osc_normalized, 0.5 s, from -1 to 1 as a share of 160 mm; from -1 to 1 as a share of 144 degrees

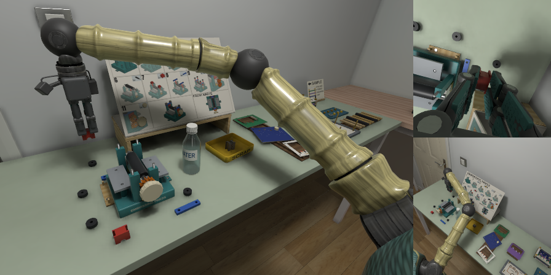R 887 -214 169, 0 0 -100, 78 -63 0, 20. Base. Camera 395 201 458, 25 -83 -49, -95 -32 5

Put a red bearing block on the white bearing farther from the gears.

[-0.624, -0.116, 0.160, 0.000, 0.000, 0.000, 0.79, 0.000, 0.000, 0.000]
